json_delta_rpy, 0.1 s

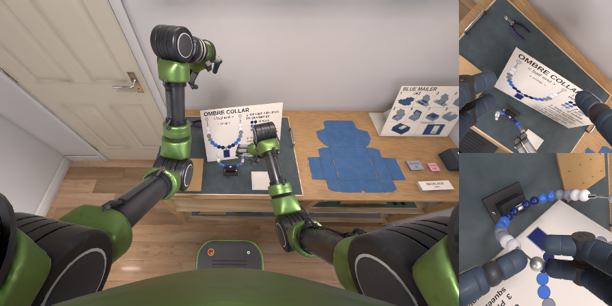R 533 -54 982, 16 56 -81, 22 78 58, 13, tips 0 -15 129, 12 14 130, -12 15 131. L 666 96 1328, 41 8 -91, 56 -81 18, 72, tips 0 45 145, 12 -43 147, -12 -44 146. Base. Camera 101 0 1769, 50 1 -87, 1 -100 0

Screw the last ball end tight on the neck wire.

{"right": {"position": {"x": -0.9, "y": -1.4, "z": -0.1}, "rotation": {"roll": 0.1, "pitch": 0.1, "yaw": 11.8}}}
